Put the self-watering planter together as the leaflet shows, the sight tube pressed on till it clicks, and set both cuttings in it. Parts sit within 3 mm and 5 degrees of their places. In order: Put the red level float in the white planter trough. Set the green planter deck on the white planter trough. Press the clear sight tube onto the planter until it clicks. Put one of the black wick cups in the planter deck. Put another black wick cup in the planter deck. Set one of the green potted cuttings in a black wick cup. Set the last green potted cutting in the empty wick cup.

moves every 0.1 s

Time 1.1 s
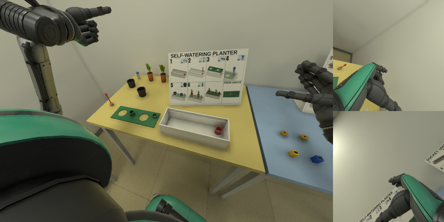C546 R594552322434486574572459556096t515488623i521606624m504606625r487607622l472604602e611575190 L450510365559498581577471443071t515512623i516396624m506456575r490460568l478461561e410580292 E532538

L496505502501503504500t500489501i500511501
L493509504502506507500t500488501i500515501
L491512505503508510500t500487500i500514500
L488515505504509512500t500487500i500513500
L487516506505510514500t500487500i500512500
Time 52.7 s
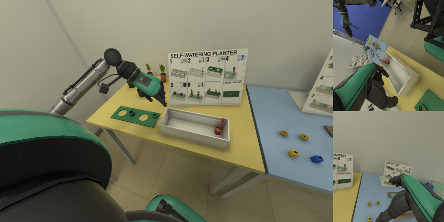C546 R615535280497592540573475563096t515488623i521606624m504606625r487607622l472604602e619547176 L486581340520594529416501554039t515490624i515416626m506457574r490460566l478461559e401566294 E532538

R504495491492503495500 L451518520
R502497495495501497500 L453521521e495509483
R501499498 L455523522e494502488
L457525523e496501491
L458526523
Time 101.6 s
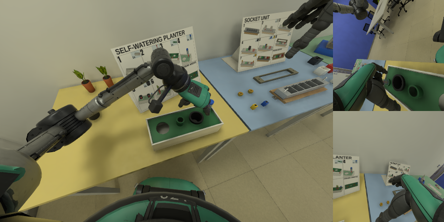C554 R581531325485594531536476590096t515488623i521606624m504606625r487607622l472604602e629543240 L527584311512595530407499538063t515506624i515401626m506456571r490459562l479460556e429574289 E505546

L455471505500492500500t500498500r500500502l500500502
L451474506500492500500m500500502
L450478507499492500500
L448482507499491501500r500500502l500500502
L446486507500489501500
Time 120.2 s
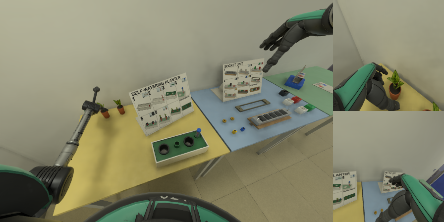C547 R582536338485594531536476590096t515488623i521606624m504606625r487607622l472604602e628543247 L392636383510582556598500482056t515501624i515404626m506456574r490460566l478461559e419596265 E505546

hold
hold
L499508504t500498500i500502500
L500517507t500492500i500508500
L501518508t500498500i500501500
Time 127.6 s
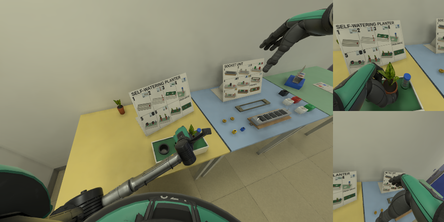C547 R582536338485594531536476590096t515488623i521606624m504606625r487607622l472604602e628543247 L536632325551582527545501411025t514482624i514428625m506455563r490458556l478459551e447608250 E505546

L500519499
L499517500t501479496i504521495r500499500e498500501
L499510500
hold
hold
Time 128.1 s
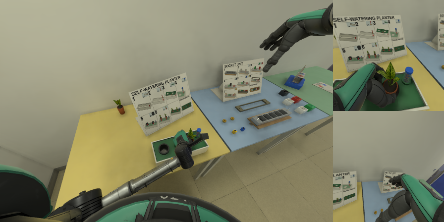C547 R582536338485594531536476590096t515488623i521606624m504606625r487607622l472604602e628543247 L536639325551582527545501411025t514482624i516428626m506455563r490457556l478459551e446608250 E505546

hold
Lt501489498i501511498
L500499500t501500500i499500500
Lt500501500i500499500
Lt500502500i500499500
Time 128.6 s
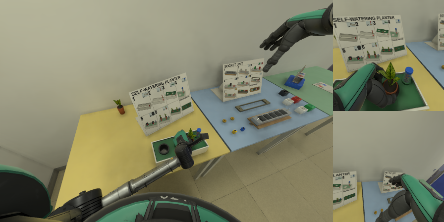C547 R582536338485594531536476590096t515488623i521606624m504606625r487607622l472604602e628543247 L536639325551582527545501411028t514484624i515426626m506455563r490457556l478459551e446608250 E505546

L500499500t500502500i501498500
Lt500502500i500498500
Lt501507500i500491500m500501504r500502503l500500502
L499497499t501511500i499487500m500502507r500503504l500501503
L495487497t501515500i499483500m500501509r500502506l501502506
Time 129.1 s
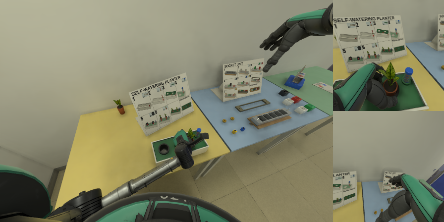C547 R582536338485594531536476590096t515488623i521606624m504606625r487607622l472604602e628543247 L536638325551582527545501411042t514492625i515415626m506457568r490459559l478459553e446608250 E505546

L490475495t501512500i500487499
L488466495m500499504l500500503
L491461495r500500502l500500502e496498504
L495455497i500499500m500500502r500500502l500500502e502498509
L494450501r500500502e505497514
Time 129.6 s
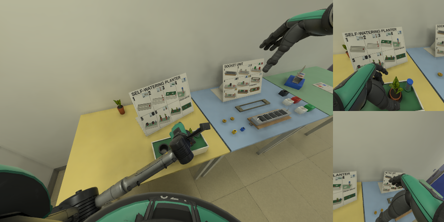C547 R582536338485594531536476590096t515488623i521606624m504606625r487607622l472604602e629543247 L531617322551581527545501411057t515502625i515405625m506456574r490460564l478461558e444608251 E505546

L481455506500498500500r500500502e495496515
L466464509501495500500e484496510
L454478510501492499500e476497500
L448488511502489498500e472498492
L447494512502489498500e470497487
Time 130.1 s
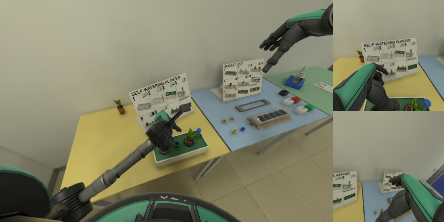C547 R582536338485594531536476590096t515488623i521606624m504606625r487607622l472604602e629543247 L509603328549580536557502418057t515502625i515405625m506457574r490460566l478461559e435606253 E505546

L447498513502489498500e469495486
L447500515502490498500e469493487
L448501518502490498500e471492488
L449500521502490499500e475492491
L450499523502491499500e479491494
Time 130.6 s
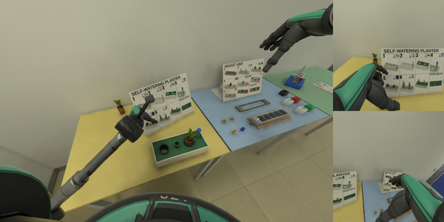C547 R582536338485594531536476590096t515488623i521606624m504606625r487607622l472604602e628543247 L483603337545577546570502428057t515502625i515405625m506457574r490460566l478461559e419603246 E505546

L452500526501492499500e481491497
L453500529501492499500e484491501
L455500532501493499500e487492504
L457500534502493499500e491493508
L458499535502493499500e493494511
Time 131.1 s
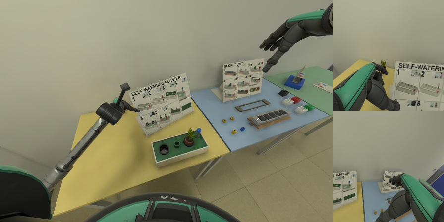C547 R582536338485594531536476590096t515488623i521606624m504606625r487607622l472604602e628543247 L459603354540575553579502438057t515502625i515405625m506457574r490460566l478461559e411598247 E505546

L458499536501493499500e495494513
L459500536501494499500e497494515
L459500536502494499500e498494516
L459502535502493499500e500494518
L459504535501493499500e502494520
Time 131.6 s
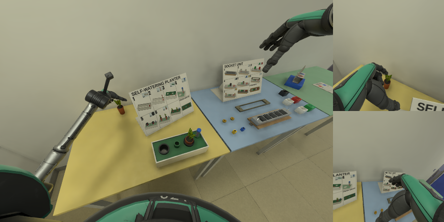C547 R582536338485594531536476590096t515488623i521606624m504606625r487607622l472604602e628543247 L436604374536572559585501448057t515502625i515405625m506457574r490460566l478461559e409595256 E505546

L461510534501492499500e505495520
L464519532502492499500e507498518
L470531527501494500500e508500514
L476542521e509501510
L486547512e511504505
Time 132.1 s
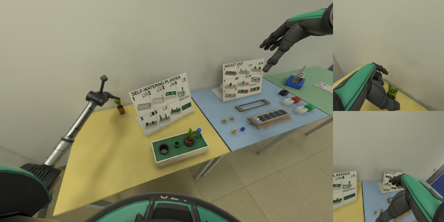C547 R582536338485594531536476590096t515488623i521606624m504606625r487607622l472604602e628543247 L417619391530571563590500457057t515502625i515405625m506457574r490460566l478461559e412593264 E505546

L495549504e512506501
L500543500
L501533499
L502519499
L501507499500500500500
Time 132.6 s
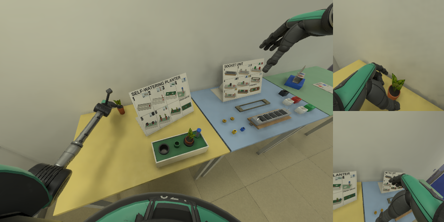C547 R582536338485594531536476590096t515488623i521606624m504606625r487607622l472604602e628543247 L416635392530571564590500457057t515502625i515405625m506457574r490460566l478461559e417596265 E505546

hold
L501500499
L501501500t500498500i500503500
L503509504t500492500i500505500
L505517508t500490500i500505500
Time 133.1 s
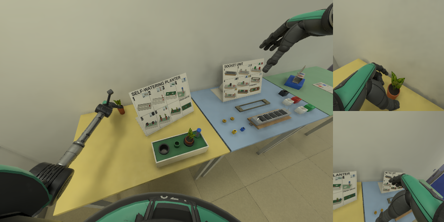C547 R582536338485594531536476590096t515488623i521606624m504606625r487607622l472604602e628543248 L417639393530571564590500457050t515498625i515408625m506457574r490460566l478461559e418596266 E505546

L505518508t500496500i500505500
L504517507t500496500i500505500
L503515506
L503514505t500490500i500510500m500500498r500500498l501500499
L502508503t500501500i500501500m499500500r500500501l500500501
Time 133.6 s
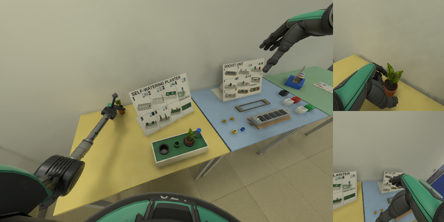C547 R582536338485594531536476590096t515488623i521606624m504606625r487607622l472604602e628543247 L419647397530571564590500457037t515489625i515418625m506457573r490460565l479461559e425596271 E505546

L501503501t500494500i500508500m500500499r500500499l501500500
Lt500503500i500496500m500500501r500500501l500500501
hold
Lt500499500i500503500
L498498501t500496500i500505500
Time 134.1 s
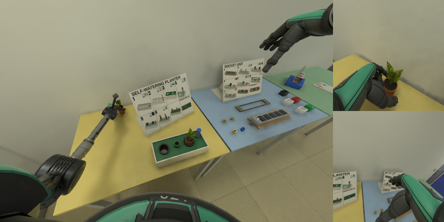C547 R582536338485594531536476590096t515488623i521606624m504606625r487607622l472604602e628543247 L419647397530571564590500457037t515489625i515419626m506457574r490460566l479461560e425596272 E505546

L497498502
Lt500496500i500505500
Lt500496500i500505500
Li500505500
Lt500496500i500505500
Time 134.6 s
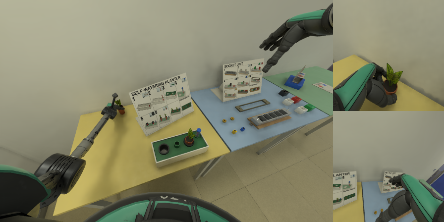C547 R582536338485594531536476590096t515488623i521606624m504606625r487607622l472604602e628543247 L418647397530571564590500457027t515484625i515426626m506457574r490460566l479461560e425595272 E505546

Lt500495500i500505500
Lt500500499i500502500
Lt500493499i500507499m500500499l500500499
Lt500485497i501515496m500500497r500500497l500500497
Lt501478496i502520495l501500497
Lm500500497r500500497
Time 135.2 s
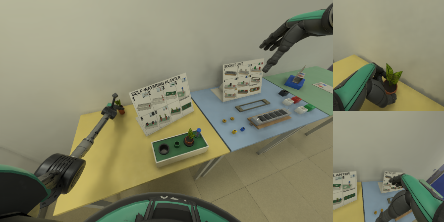C547 R582536338485594531536476590096t515488623i521606624m504606625r487607622l472604602e628543247 L418647397530571564590500457025t515482624i515429625m506457572r490460564l479461557e425595272 E505546

Lt502478496i503520495m500500497r500500497l501499498
L500498499m500500497l500500498
L502486497m500500497r500500497l500500498
L504474494501502500500m500500497r500500497l500500498e485501487
L508472483501508500500e473500476
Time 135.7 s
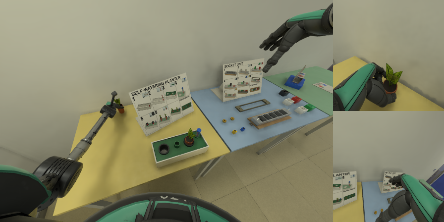C547 R582536338485594531536476590096t515488623i521606624m504606625r487607622l472604602e628543247 L419643396530571564590500457024t515481625i516429626m506456568r490460560l479460554e422596269 E505546

L512477470500515500500m500500497r500499497l500499498
L515481463500519500500
L516482461500520499500
L517482461500520499500m500499498r499499499l500499499
L518481461500520500500e457469473
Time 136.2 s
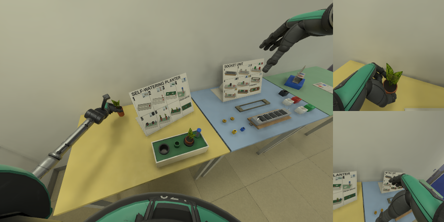C547 R582536338485594531536476590096t515488623i521606624m504606625r487607622l472604602e629543247 L426632378547571553575500434024t515481625i516428626m506456564r490459557l479459552e402591251 E505546

L518481461500521500500
L519482461500521499500r500498499
L520483462500520499500
L521484464500520499500
L523485468499521499500
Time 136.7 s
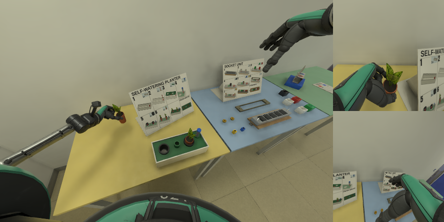C547 R582536338485594531536476590096t515488623i521606624m504606625r487607622l472604602e629543247 L438622354563571531543501410024t515481625i516428626m506455563r490457556l478458551e384569242 E505546

L526487471499521499500
L531489471500519500500
L537489471500517500500
L543492473500516499500
L548494477500515499500
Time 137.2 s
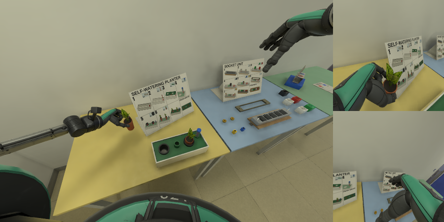C547 R582536338485594531536476590096t515488623i521606624m504606625r487607622l472604602e628543247 L454618339569571510514500401024t515481625i516428626m506455563r490457556l478458551e378553246 E505546

L551497481500514500500
L553500483499514500500t503479495
L553502482499514499500
L551504480500513499500
L547508476500509500500
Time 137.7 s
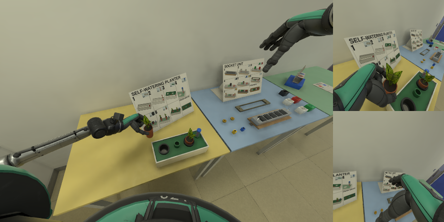C547 R582536338485594531536476590096t515488623i521606624m504606625r487607622l472604602e628543247 L485618326570571489485500401024t515481624i516428626m506455563r490457556l478458551e385570250 E505546

L542510473
L533510475
L523509479
L512506488
hold
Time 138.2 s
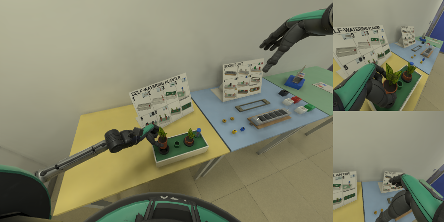C547 R582536338485594531536476590096t515488623i521606624m504606625r487607622l472604602e628543248 L500622315569571487482500402024t516481624i516428626m506455563r490457556l478458551e393583247 E505546

hold
hold
hold
hold
L501504496
